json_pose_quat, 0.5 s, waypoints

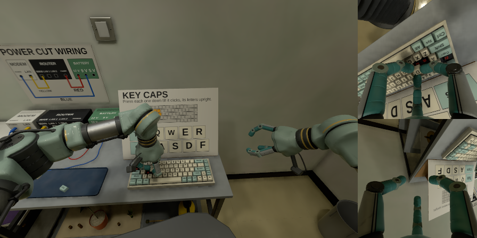R 395 -406 130, 65 27 -71, 26 80 54, 56, tips 0 -36 147, 31 18 147, -31 18 146. L 455 -24 45, 0 1 -100, 22 97 0, 15, tips 0 15 132, 14 -8 133, -14 -8 133. Base. Camera 108 -27 535, 77 -22 -60, -28 -96 0
{"right": {"position": [0.395, -0.406, 0.130], "rotation": [0.308, 0.221, 0.897, 0.226], "gripper": 0.056, "thumb": [0.000, -0.036, 0.147], "index": [0.031, 0.018, 0.147], "middle": [-0.031, 0.018, 0.146]}, "left": {"position": [0.455, -0.024, 0.045], "rotation": [0.003, -0.113, -0.994, -0.002], "gripper": 0.015, "thumb": [0.000, 0.015, 0.132], "index": [0.014, -0.008, 0.133], "middle": [-0.014, -0.008, 0.133]}, "base": [0.000, 0.000, 0.000]}

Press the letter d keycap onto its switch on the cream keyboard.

{"left": {"position": [0.455, -0.023, 0.032], "gripper": 0.000, "thumb": [0.000, 0.013, 0.131], "index": [0.011, -0.007, 0.131], "middle": [-0.011, -0.007, 0.132]}}
